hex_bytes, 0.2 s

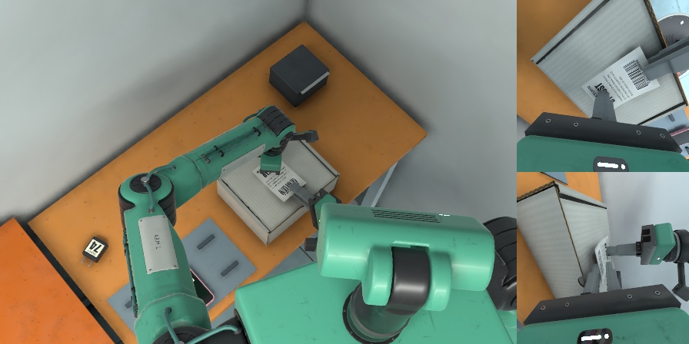R 148 1528 650, -64 30 70, -21 -95 22, 13. L 85 1532 716, 1 100 1, -6 1 -100, 0. Base. Camera 1629, 3 91 42, 100 -4 0

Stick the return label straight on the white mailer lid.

8047FD7DF800800800E17800800800800800800FFF800800800
